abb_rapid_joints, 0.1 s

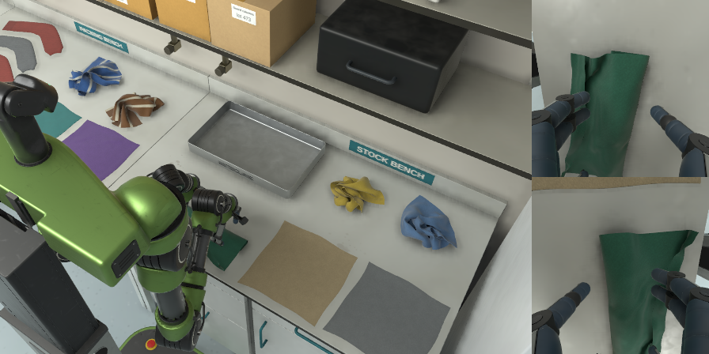R joints -21 -10 126 -13 -79 -161, 423 -113 50, -2 1 -100, -100 -1 2, 77, tips 0 -47 146, 12 46 146, -12 46 147. L joints -34 -4 120 -21 -83 -149, 425 31 50, -2 0 -100, 100 1 -2, 76, tips 0 47 145, 12 -46 146, -12 -46 147. Torso joints 696. Base. Camera -282 -729 1437, 53 35 -77, 54 -84 -1
T_ROB_R: MoveAbsJ [-21.1,-10.3,125.9,-12.9,-78.8,-160.8], vmax, fine, tool0;
T_ROB_R: g_MoveTo 76.7;
T_ROB_R: Set_thumb [0.0,-47.3,145.8];
T_ROB_R: Set_index [11.5,46.5,146.5];
T_ROB_R: Set_middle [-11.5,46.5,146.5];
T_ROB_L: MoveAbsJ [-34.5,-4.0,119.6,-21.1,-82.8,-148.8], vmax, fine, tool0;
T_ROB_L: g_MoveTo 75.8;
T_ROB_L: Set_thumb [0.0,47.2,145.4];
T_ROB_L: Set_index [11.5,-45.8,146.4];
T_ROB_L: Set_middle [-11.5,-45.7,146.9];
Set_torso [695.6];
Set_base [0.0,0.0,0.0];

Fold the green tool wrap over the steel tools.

T_ROB_R: MoveAbsJ [-21.6,-11.8,124.6,-13.6,-75.7,-159.8], vmax, fine, tool0;
T_ROB_R: g_MoveTo 77.4;
T_ROB_R: Set_thumb [0.0,-47.7,145.8];
T_ROB_R: Set_index [11.5,46.9,146.5];
T_ROB_R: Set_middle [-11.5,46.9,146.5];
T_ROB_L: MoveAbsJ [-34.8,-5.3,118.3,-21.3,-79.7,-147.9], vmax, fine, tool0;
T_ROB_L: g_MoveTo 76.5;
T_ROB_L: Set_thumb [0.0,47.5,145.4];
T_ROB_L: Set_index [11.5,-45.7,146.5];
T_ROB_L: Set_middle [-11.5,-45.2,146.8];
Set_base [0.2,0.1,0.0];
